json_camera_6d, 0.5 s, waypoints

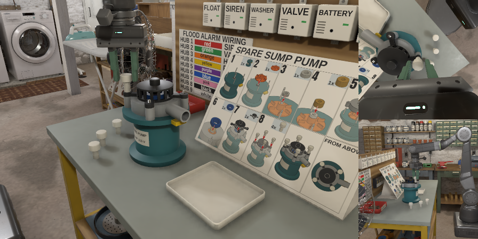R -132 -108 692, 1 91 41, -100 -2 8, 36. Base. Camera 396, -1 -91 -41
{"arm": {"position": [-0.132, -0.108, 0.692], "rotation": [-0.084, 0.407, -0.909, -0.996, -0.025, 0.081], "gripper": 0.036}, "base": [0.000, 0.000, 0.000]}

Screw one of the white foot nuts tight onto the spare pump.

{"arm": {"position": [-0.132, -0.108, 0.692], "rotation": [0.853, 0.207, -0.479, -0.522, 0.354, -0.776], "gripper": 0.036}, "base": [0.000, 0.000, 0.000]}
